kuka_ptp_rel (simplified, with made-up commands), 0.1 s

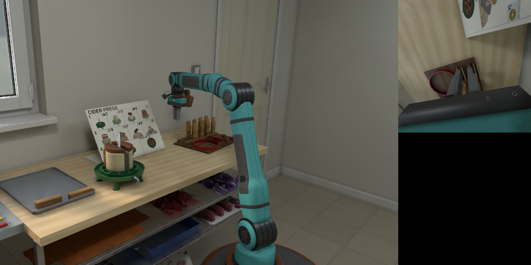R joints 10 15 80 0 85 73, 796 -134 178, 0 1 -100, 99 12 0, 14. Base. Camera -733 1117 671, 70 -66 -28, -68 -74 4

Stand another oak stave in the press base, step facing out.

PTP_REL {A1 1.59, A2 1.50, A3 -1.84, A4 -0.08, A5 0.41, A6 -2.48}
